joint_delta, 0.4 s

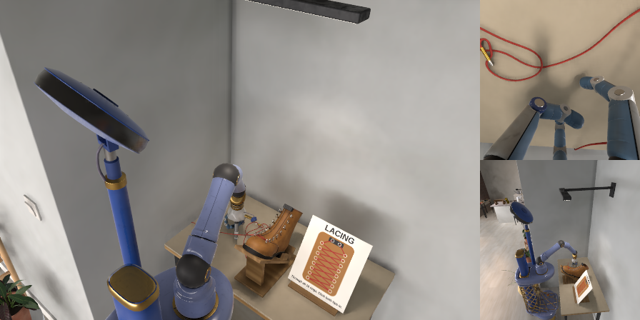R joints -18 53 7 90 -9 37 -128, 536 195 835, 0 0 -100, -92 40 0, 59, tips 0 25 107, 38 22 146, -38 22 146. Torso joints 590. Base. Camera -517 -618 2174, 65 50 -57, 62 -79 2

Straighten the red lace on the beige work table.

R468512428459598524765470t500459526i483490487m517491487 B500500500
